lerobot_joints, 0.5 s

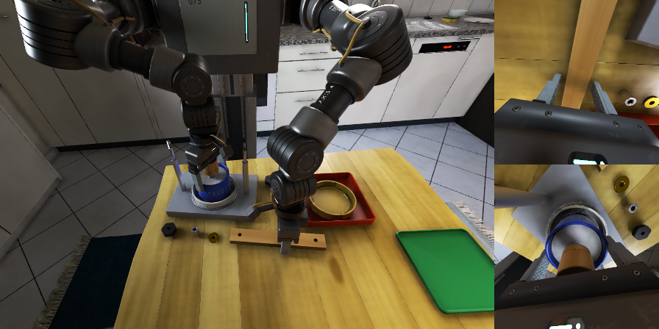R joints 93 1 -113 105 -67 -2 132, 410 -26 873, 0 0 -100, 87 -49 0, 99. L joints 87 12 -129 75 -52 8 61, 559 177 785, 0 0 -100, -100 7 0, 58. Torso joints 752. Base. Camera 871 103 1324, -75 -4 -66, -3 100 -3
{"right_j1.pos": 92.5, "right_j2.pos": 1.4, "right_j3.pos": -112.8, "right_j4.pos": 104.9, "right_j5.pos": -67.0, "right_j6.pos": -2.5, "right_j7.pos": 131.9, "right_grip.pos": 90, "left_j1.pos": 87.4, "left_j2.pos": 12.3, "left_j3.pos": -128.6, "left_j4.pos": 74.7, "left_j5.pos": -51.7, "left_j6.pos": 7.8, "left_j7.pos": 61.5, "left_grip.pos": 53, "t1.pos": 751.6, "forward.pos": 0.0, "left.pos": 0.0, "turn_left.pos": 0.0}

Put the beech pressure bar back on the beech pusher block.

{"right_j1.pos": 91.6, "right_j2.pos": 1.3, "right_j3.pos": -113.2, "right_j4.pos": 104.2, "right_j5.pos": -66.7, "right_j6.pos": -3.2, "right_j7.pos": 131.3, "right_grip.pos": 80, "left_j1.pos": 87.2, "left_j2.pos": 12.4, "left_j3.pos": -128.7, "left_j4.pos": 74.4, "left_j5.pos": -51.5, "left_j6.pos": 7.6, "left_j7.pos": 61.3, "left_grip.pos": 53, "t1.pos": 751.7, "forward.pos": 0.0, "left.pos": 0.0, "turn_left.pos": 0.0}
